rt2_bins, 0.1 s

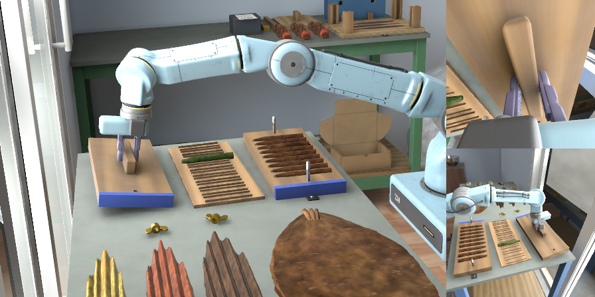R 796 -81 57, 16 1 -99, 98 7 16, 22. Camera 813 1495 627, -13 -93 -34, -99 16 -5

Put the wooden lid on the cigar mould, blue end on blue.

0 116 129 138 127 133 128 219
